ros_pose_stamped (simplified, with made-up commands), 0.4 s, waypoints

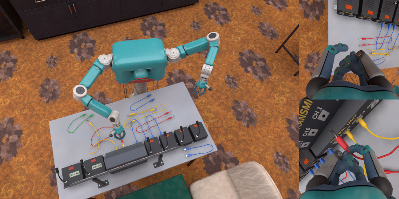R 578 -211 116, 50 10 -86, -84 -17 -51, 0, tips 0 17 96, 8 0 121, 0 -16 70, -7 0 121. L 361 414 293, 38 -17 -91, 82 -38 42, 0, tips 0 -17 96, 12 0 123, 0 16 69, -12 0 123. Base. Camera 1073 -75 1659, -46 7 -88, 13 99 1
right_pose: {position: {x: 0.5778, y: -0.2106, z: 0.1163}, orientation: {x: -0.748, y: 0.609, z: -0.165, w: 0.204}}
right_gripper: {position: 0.0000}
right_thumb: {thumb_x: 0.0000, thumb_y: 0.0172, thumb_z: 0.0961}
right_index: {index_x: 0.0076, index_y: 0.0000, index_z: 0.1211}
right_middle: {middle_x: 0.0000, middle_y: -0.0157, middle_z: 0.0698}
right_ring: {ring_x: -0.0075, ring_y: 0.0000, ring_z: 0.1209}
left_pose: {position: {x: 0.3611, y: 0.4144, z: 0.2928}, orientation: {x: 0.823, y: 0.527, z: 0.117, w: 0.179}}
left_gripper: {position: 0.0000}
left_thumb: {thumb_x: 0.0000, thumb_y: -0.0174, thumb_z: 0.0964}
left_index: {index_x: 0.0117, index_y: 0.0000, index_z: 0.1231}
left_middle: {middle_x: 0.0000, middle_y: 0.0159, middle_z: 0.0692}
left_ring: {ring_x: -0.0117, ring_y: 0.0000, ring_z: 0.1231}
base: {forward: 0.0000, left: 0.0000, turn_left: 0.000}

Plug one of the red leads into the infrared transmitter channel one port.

right_pose: {position: {x: 0.6073, y: -0.2065, z: 0.1138}, orientation: {x: -0.731, y: 0.631, z: -0.168, w: 0.197}}
right_thumb: {thumb_x: 0.0000, thumb_y: 0.0234, thumb_z: 0.0854}
right_index: {index_x: -0.0015, index_y: 0.0000, index_z: 0.1158}
right_middle: {middle_x: 0.0000, middle_y: -0.0165, middle_z: 0.0763}
right_ring: {ring_x: 0.0023, ring_y: 0.0000, ring_z: 0.1149}
left_pose: {position: {x: 0.3611, y: 0.4145, z: 0.2927}, orientation: {x: 0.823, y: 0.527, z: 0.117, w: 0.179}}
left_thumb: {thumb_x: 0.0000, thumb_y: -0.0238, thumb_z: 0.0845}
left_index: {index_x: 0.0115, index_y: 0.0000, index_z: 0.1232}
left_middle: {middle_x: 0.0000, middle_y: 0.0161, middle_z: 0.0759}
left_ring: {ring_x: -0.0115, ring_y: 0.0000, ring_z: 0.1231}
